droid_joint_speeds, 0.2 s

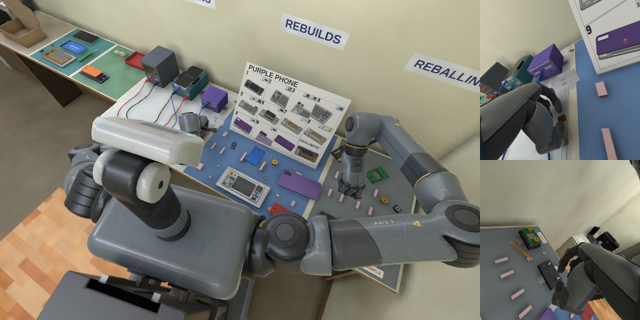R joints 85 97 -98 100 -74 109 3, 377 -404 145, 0 0 -100, -97 -23 0, 6, tips 17 30 107, 25 63 109, 6 44 75, -13 40 67. L joints 28 54 -52 117 18 -78 78, 552 187 -1, -1 0 -100, -97 -25 1, 7, tips 17 -30 108, 25 -63 109, 6 -44 75, -13 -40 67. Torso joints 623. Base. Camera -36 -150 843, 51 14 -85, 28 -96 1

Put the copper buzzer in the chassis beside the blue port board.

[0.00, 0.01, 0.00, 0.01, 0.00, 0.00, 0.00, 0.93, 0.000, 0.000, 0.000, 0.000, 0.000, 0.000, 0.000, 0.000, 0.000, 0.000, 0.000, 0.000, 0.00, 0.01, 0.01, 0.02, 0.01, -0.01, 0.00, 0.98, 0.000, -0.005, 0.000, -0.003, 0.011, -0.001, 0.000, 0.000, 0.000, 0.000, 0.000, 0.000, 0.000, 0.000, 0.000, 0.00]
